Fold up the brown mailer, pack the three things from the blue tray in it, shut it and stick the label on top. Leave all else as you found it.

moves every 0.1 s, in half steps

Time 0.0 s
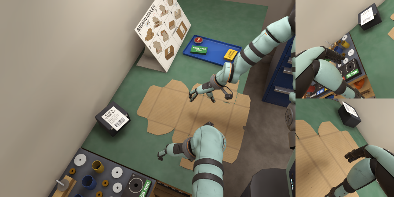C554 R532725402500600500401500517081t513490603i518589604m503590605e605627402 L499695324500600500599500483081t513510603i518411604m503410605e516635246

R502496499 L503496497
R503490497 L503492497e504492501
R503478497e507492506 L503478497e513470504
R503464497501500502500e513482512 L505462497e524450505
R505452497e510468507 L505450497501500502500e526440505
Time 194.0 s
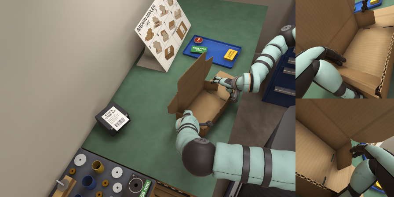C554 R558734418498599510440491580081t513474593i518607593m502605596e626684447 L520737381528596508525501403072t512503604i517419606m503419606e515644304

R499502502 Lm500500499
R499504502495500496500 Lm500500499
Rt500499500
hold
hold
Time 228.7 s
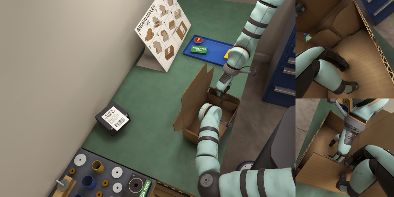C554 R554719404512599508419514443000t513528590i517541591m505538553e600610433 L540744384497599489480488403034t513485605i517439604m504437605e525684296

Li500492501
Lm499499503
Li500491502
Rt504514492i503489490
Rt502506498i501495497 Li501491501m500498502
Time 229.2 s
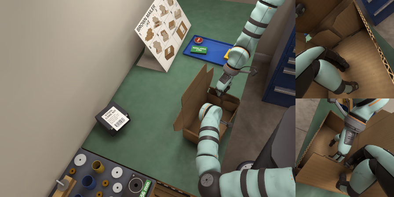C554 R554719404512599508419514443000t513528590i516541591m505538553e600610433 L540744384497599489480488403034t513484605i517438606m503437606e525684296

R498496499t500499500i500500501 Lm500498502
Ri500501501 Lm500498502
R498494501498500501500t500498499i500502500 Li501491501
R500488508493500510500t500498499i500503500 Li501490501m500497502
R502482515486500519500t500495500i499506500m500500501
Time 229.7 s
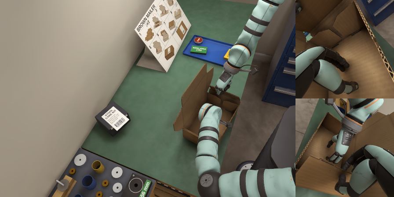C554 R554717405506600504418507443004t512525590i516543592m505538553e603611437 L540744384497599489480488403035t513485605i518437606m504437606e525684296

R508478523482500526500t500490501i498514500m500499504
R512478530479500529500t501485501i498518500m500498506 Lm499498501
R521480537479500529500t501480501i498519500m500499506
R528484541479500529500m500500505 Li500490500
R534490549479500529500t500497500m500500504 Lm499497501
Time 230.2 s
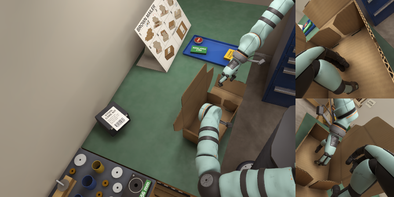C554 R558712414479597485421475445036t513503592i514566592m505537560e631628459 L540744384497599489480488403035t513485605i518437605m504437605e525684296

R541496560479500529500t499505499
R551508569481498530500t500508499
R560522575484498529500
R563536570490498526500
R564548560497498524500
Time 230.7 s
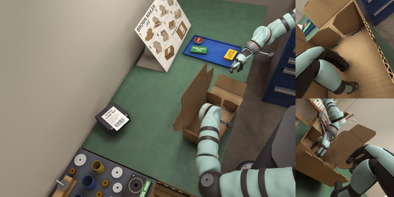C554 R572717433456586473432449448029t513511591i513567592m505536562e666654462 L540744384497599488480488403035t513485605i517437605m503437605e525684296

R566556552502496521500
R564556547505496520500 Li501489501
R539536530504498514500
R512512510
hold
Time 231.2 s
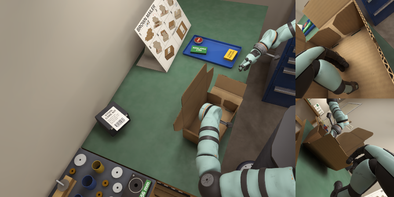C554 R583727441446580474440442445029t513511591i513567592m505536562e677663458 L540744384497599488480488403035t513485605i517437605m503437605e525684296

R497498497
hold
hold
hold
R497498497 Li502488502
Lm500496502
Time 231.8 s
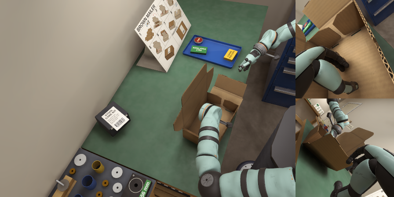C554 R583727441447580474439442445029t513511591i513567592m505536562e676663458 L540744384497599488480488403035t513485605i518437605m503437605e525684296

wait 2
Li501488500m500497501
Ri499501501m500500501
Rt501497506i500505507m499501508
Rt501491511i501513512m499507525
Rt499484512i503515511m498531539 Lm500497501
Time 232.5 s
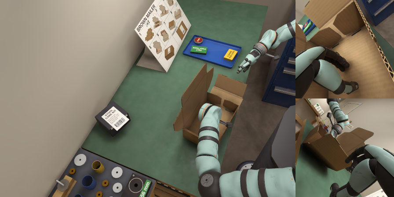C554 R583727441447580474439442445041t514505599i513578602m504539580e676663458 L540744384497599489480488403035t513485605i518437606m504436606e525684296

Rt498483507i504515505m499549533
Rt499488502m499545517
Ri502504499m500526503 Li500488500
Ri501501500m500510500 Lm499498501
Rm500504500
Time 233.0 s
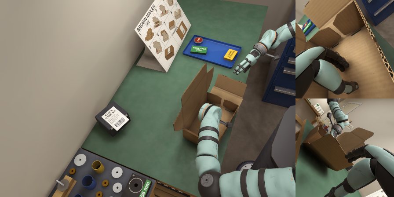C554 R583727441447580474439442445081t513490603i517590604m503588606e676663458 L540744384497599489480488403035t513485605i518437605m503436605e525684296

R497500497t500505501i500491501m500494500 L502506494i500487500
R492508491t500510501i500488501m500489499 L503484488498500499500m500498501
R487514486t500513501i500487501m500489500 L500474477500498500500
R488514482t500512500i501488500m500489500 L491482458498494501500i500505500m501501499
R489514480t500511500i500490500m500488500 L490500454496494501500i500510500m500502499
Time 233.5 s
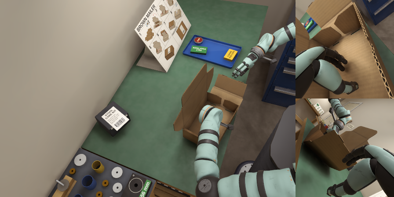C554 R580730438447580474439442445056t513504605i518572606m504575605e675666458 L539741378497599487482487402040t513485605i518428605m503435606e523682291

R489514480t500504500i500496500m500495500 L496514472i500510500m500502499
R488514484500498500500t500505500i500497500m500495500 L498522491i500506500
R487516486t500506500i500496500m500498500 L501522498
R487516486t499500500i500499500 L501516498
R485514485t500503500i500497500m500498500 L499516496
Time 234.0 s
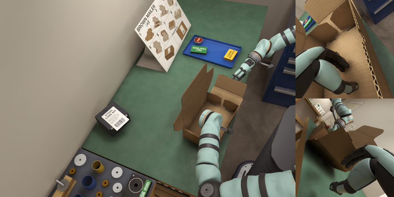C554 R577735434447580473440442445044t513511605i518567605m504568605e671671457 L539744376498599488483487402034t513485605i518439605m503438605e524683289

R484514483t500500499i500501500m500499500
R485516481 Lm500498501
R480510476t500499500 Li500497501
R474496468500498500500 Lm500497501
R472482461497494503500 Li500496502
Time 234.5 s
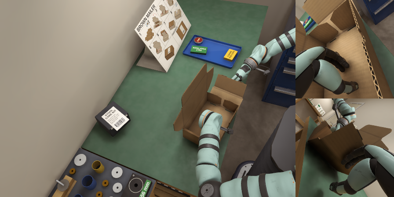C554 R572738429447580473440442445044t513511604i518567605m504567605e667676456 L539744377498599488483488402034t513485605i518439604m503438605e524683288

R468470458492490512500
R467466455486484519500 Li500495502
R466470453483480522500m500501500 Lm501497501
R462478450484478518500 Li500494501
R458482449488476513500
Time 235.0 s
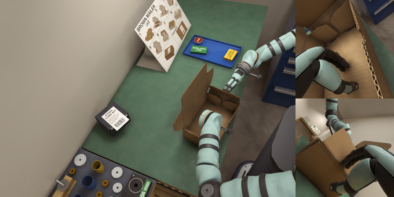C554 R563730416441567455460427445044t513511605i517566605m504568605e658682454 L539744376498599488483488402034t513485605i518439605m504437605e524683288

R462488452494476507500 Li500493501
R468496458503480497500i501502500 Lm500498501
R474502466514486487500 Li500493501
R480504474526494480500 Li500492501
R487506482531500478500
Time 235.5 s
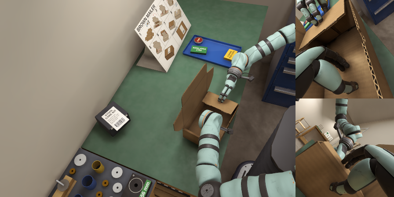C554 R555730405454576453464436432045t513511605i518569605m504568605e644680455 L539744376498599488483488402035t513485605i518439605m504436605e524683288

R491510487531504478500
R493512488529504477500m500499500 Li500491501
R493514490529504479500i500499500 Lm499498502
R493516490531504480500
R493516490531506478500 Li500491500m499499501
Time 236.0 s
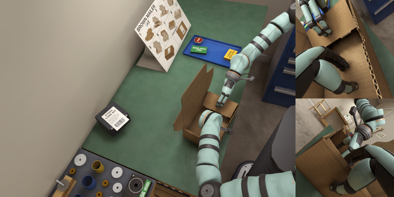C554 R554735403470593479451466420045t513510605i518569605m504568605e632664458 L539744376498599488483488402035t513485605i518438605m504436605e524683288

R494516490529506477500i499498500
R494518492529504477500 Li500490500
R497514497524504482500t500501500 Li500490501
R498506499513502491500
R500500500 Lm499500502
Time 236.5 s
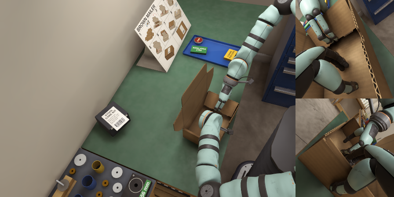C554 R553739402482598499445489417045t513510605i517568605m504568605e613646453 L539744376498599488483488402036t513485605i517437605m503435605e524683288

Ri500499500 Li500490501
hold
Rt500502500
Rt500501500i501498500 Lm500501502
R500500500 Li501489501
hold
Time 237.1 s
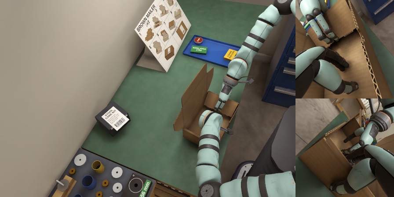C554 R553739402482598499445489417045t513511605i518568605m504568605e613646453 L539744376498599488483488402036t513484605i517437605m503436605e524683288

R502500501
hold
hold
R502502501506502502500t500502500i500499500m500498500 Li500490501
R503504503512502503500t500505500m500495500
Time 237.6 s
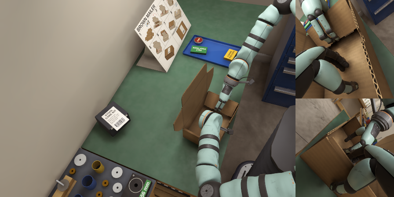C554 R554740403481598502444491417043t513512605i518568605m504567605e612645452 L539744376498599488483488402035t513484605i518437605m504436605e524683288

R504504501513500506500i499500500m500495500
R503504503511502505500t500505500m500500499
R503504505511502505500t500504500m500501500 Lm499501501
R503502503513500506500t500504500
R503502503511502505500t500504500i501500500
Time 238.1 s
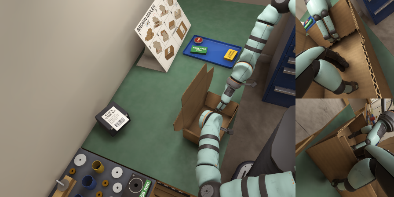C554 R555741404476596513444497417037t513518605i517569605m504567606e609641450 L539744376498599488483488402036t513484605i518437605m503436606e524683288

R503504505511502505500t500504500
R503504505510500509500t500504500
R503500503509500511500t500504500
R505500504507500512500t499504500e500502500
R503500505506498514500t499504500i500499500 Li501491501m500501501
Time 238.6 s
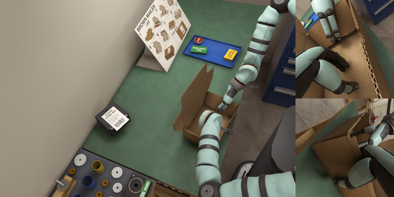C554 R555741405468592520444498417033t513524605i518570605m504568606e607641449 L539744376498599489483488402036t513484605i518436606m503437606e524683288

R503500505506498514500i499499500
R505498504507500512500t500504500i499499500
R503496503506500510500t500504500i500499500 Lm500501500
R501496502504500507500t500504500i500499500m500498499 Li500491500
R501496502505500505500t500500499
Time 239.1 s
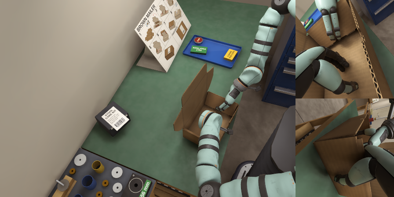C554 R556741406457587525445497417030t513528605i518572605m504569606e609643450 L539744376498599488483488402035t513484605i518436605m503437605e524683288

R501496502505500505500t501511496i499491500m500494499
R500496500t502522490i499482498m500490497
Rt503528486i499477497m500487497 Li500492501
hold
Rt504527486i500482496m500491498
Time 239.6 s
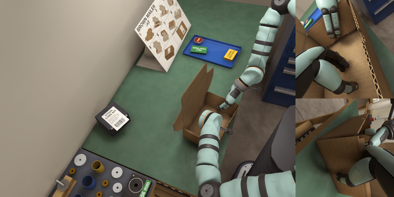C554 R556741406456586526445497417018t513533603i518565605m503563604e609643451 L539744376498599488483488402035t513484605i518437605m503438605e524683288

Rm500492498 Li499491501
Ri499484496
Lm500499501
hold
hold
R497498495 Lm501498501
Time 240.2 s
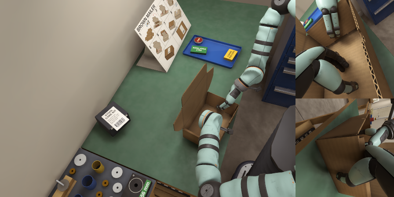C554 R556741406456586527445497417016t513534603i518564605m503562604e609643451 L539744376498599488483488402035t513484605i518437605m503438605e524683288

R497502495
R497504495
R497504495
R497506495
Lm500497501
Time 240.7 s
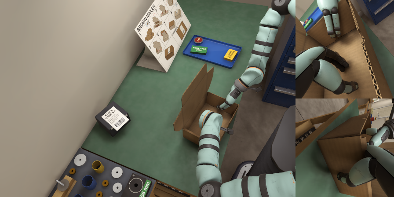C554 R556742406456586527445497417014t511535602i517562605m503561604e610644451 L539744376498599488483488402035t513484605i517437605m504438605e524683288

R497506495
hold
hold
R495508495 Li500491502
R497510495
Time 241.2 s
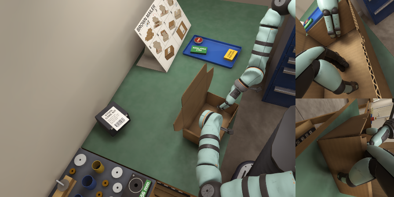C554 R556742406456586527444497417013t511535602i517561605m503560604e609644451 L539744376498599488483488402035t513484605i517437606m504437606e524683288

R497512497498498499500i500487497 Lm500496500
R497514497t506524487 Li501491501
R497516497 Lm500499500
R497516497500498500500 Li501491500m500502500
hold
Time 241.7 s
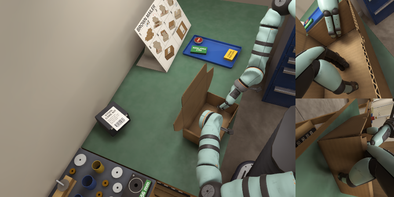C554 R556742406458587527444498417011t510535602i517559604m503559604e609644450 L539744376498599488483488402036t513485605i517437606m504435606e524683288

hold
R497516497 Li501491500m500502500
hold
hold
R495518496t506520490i500491498m501497499 Lm500502500
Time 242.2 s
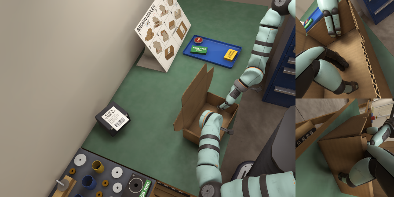C554 R556742406458587527443498418011t510535602i517559604m503559604e609644450 L539744376498599488483488402036t513485605i517436605m504436605e524683288

R495520496501496504500t506518492i500493498m501498499 Li502492501
Rt505516493i500495499m500499500
Rt505515494i500496499
Rt505515494i500497499 L499516498496500501500
Rt505514495m501500500 Lm500499500
hold
Rt505514495i501498500
Li501493501
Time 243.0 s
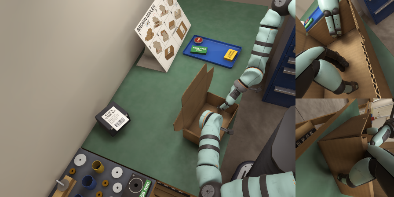C554 R556743406457587526444497417013t509533603i518559605m504559604e609645450 L539744376498599488483488402035t513485605i518436605m504437605e524683288

Rt505514495m499500500
hold
R496518499503500503500
R496518499506500502500
R496518499508500500500 L499516496
R496518499508502500500t505513495
R496518499506502500500
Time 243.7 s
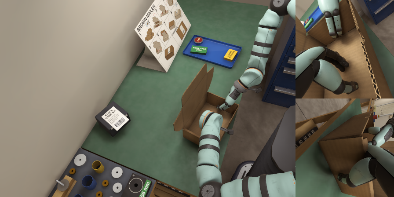C554 R556743406460587530442501418012t509534603i518558604m503559604e607643449 L539744376498599488483488402035t513485605i518436605m504437605e524683288

R497518497506502500500 Li501494501
R497518497508502500500
hold
R496516499506500502500e500522500
Re505526504 Li500494502
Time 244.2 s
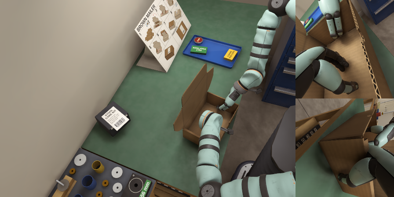C554 R556743406462586533441505420012t509534602i518558604m503559604e605643447 L539744376498599488483488402035t513485605i518436605m504437605e524683288

hold
hold
hold
Rt505516494i500497499m500499500
R496514499t507524488i499491497m500496499 Li501493500
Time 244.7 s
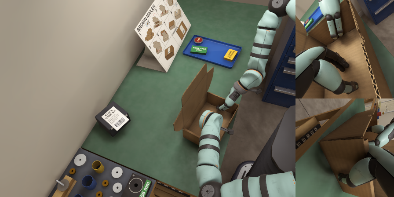C554 R556743406462586534441505420011t509534602i518557604m503559604e605643447 L539744376498599489483488402035t513485605i517437606m504437605e524683288

Rt507525487
R496512499t507527486i500490497m500494498
Rt507527486
R497510497
R497508497 Li501494501
hold
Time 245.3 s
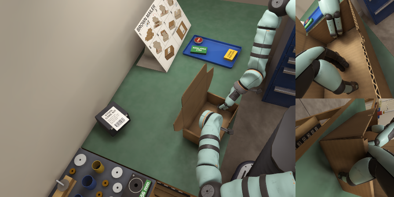C554 R557743407463586535440506420004t510536603i518553603m503554602e605643447 L539744376498599488483488402035t513485605i518437605m504437605e524683288

R497506497
R497504497
hold
hold
hold
R497510497t506524487i499493498m500498500
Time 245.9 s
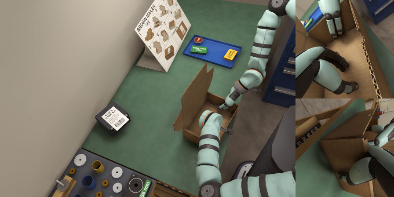C554 R556743407462586535440506420004t510537603i518553603m503554602e605643447 L539744376498599488483488402035t513485605i518437605m504437605e524683288

R497514497501498504500t505523488i499494498m500499500
R497518497t505522489i499495499
R497522497501498504500i500496499
Rt506521490
hold
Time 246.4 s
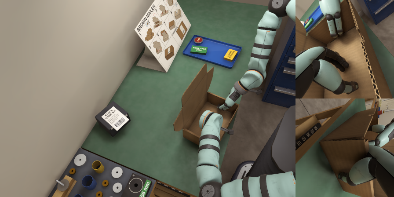C554 R557743406462586535439506421005t509536603i517553603m503554603e605643447 L539744376498599488483488402035t513485605i518436605m504437605e524683288

Ri500497499
R496520499m501500500 Li501495501
Rt506521490
hold
hold
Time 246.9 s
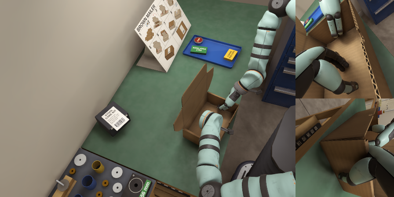C554 R557743406462586535439506421005t509536603i517553603m504554603e605644447 L539744376498599488483488402035t513485605i518436605m504437605e524683288

hold
hold
hold
hold
hold
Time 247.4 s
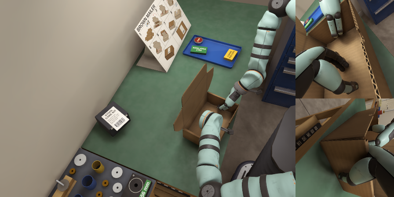C554 R557743406462586535439506421005t509536603i517553603m504554603e605644447 L539744376498599488483488402035t513485605i518436605m504437605e524683288

hold
hold
hold
Li502496501
Rt506520491i500498499
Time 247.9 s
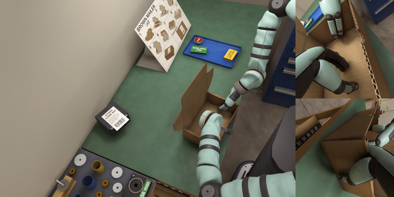C554 R557743406462586535439506421005t509536603i517553603m504554603e605644447 L539744376498599488483488402035t513485605i518436605m504437605e524683288

R496520499502496507500t506518492i500499499m500501500
R496522499t506517493i500499500 Li501496501
R496522499502496507500t506517493i500500501m499501501
Rt506516493
R498522499
Rt506516494
Rm500501500
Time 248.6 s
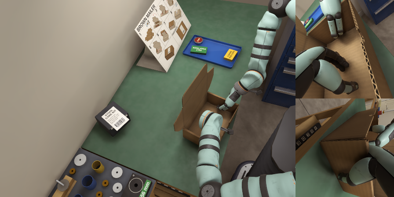C554 R556744406462585535440506421007t509535603i517553604m503555604e605644448 L539744376498599488484488402035t513485605i518436605m504437605e524683288

Ri500501500
hold
hold
hold
hold
hold
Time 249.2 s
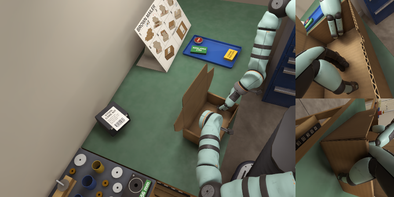C554 R556744406462585535440506420009t509534604i517554604m503556604e605644448 L539744376498599488483488402035t513485605i518436605m504437605e524683288

hold
Li500497501
hold
hold
hold
hold
hold
Li501497501
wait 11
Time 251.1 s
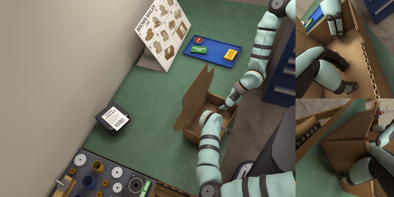C554 R556744406462585535440506420008t509534604i517554604m503556604e605644448 L539744376498599488483488402035t513485605i518437605m504437605e524683288

hold
hold
hold
hold
hold
hold
Li501497501
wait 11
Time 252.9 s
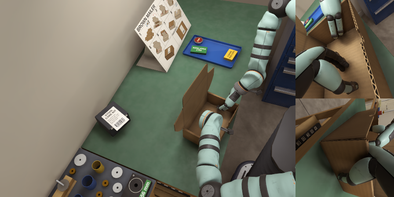C554 R556744406462585535440506420008t509534604i517554604m503556604e605644448 L539744376498599488483488402035t513485605i518437605m504437605e524683288

hold
hold
hold
hold
hold
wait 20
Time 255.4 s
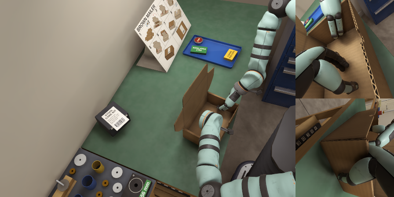C554 R556744406462585535440506420008t509534604i517554604m503556604e605644448 L539744376498599488483488402035t513485605i518437605m504437605e524683288

hold
hold
R498518499t506524489i500494498m500497499 L501488496t500506500i500491500m500494500
R498514499t507528484i500491496m501495498 L503460497498500501500t500509500i500486500m500491500
R499512502t507527485i500488496m501493498 L500462500i500489499m500492500
Rt507527485 L500484500i500498500
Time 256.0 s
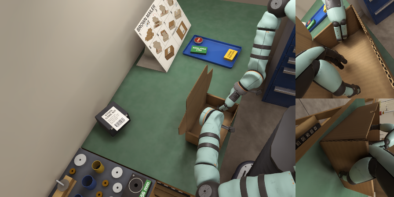C554 R556744406461585535440505420004t510538602i518554604m504556604e606644448 L539739375498599488484487402053t512492605i518424605m504429605e522681288

Ri499488496m500493498
Li500503500
R500498500500500500500 L500498500
hold
hold
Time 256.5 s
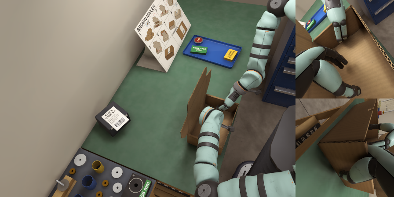C554 R556744406462586535440505420004t510539603i518555604m504557604e606644448 L539739376498599487484487402053t513493605i518427605m504428605e522680288

hold
hold
R502504501503498505500 L502472499502500501500
R501506502504498507500 L501446496
L498438477
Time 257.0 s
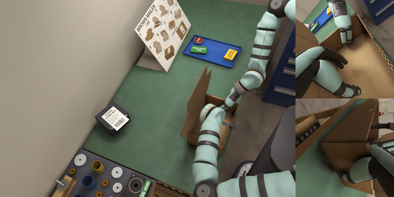C554 R556744406459584535441505420004t510539603i518555604m504557604e606645448 L539731375497599489484488402053t513493605i518427605m504428605e521677287

R501504502 L496438457
R501502502 L492446446501498498500
R501500502 L488452447502498494500
R499500512503498505500 L483456458510498488500
R497500524 L477458471522496481500
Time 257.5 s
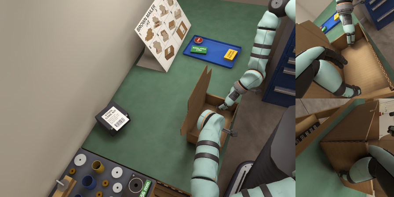C554 R555743408459584535441505419004t510539603i518555604m504557604e607645449 L536717362503600495485496401053t513494605i518427605m504428605e518667272

R494500536503496505500 L472460482529494477500
R490500543501496502500 L470462489535492472500
R492500535501496502500 L468464495537490473500
R496502522 L468466497537490473500
R499506510 L470470498536492475500
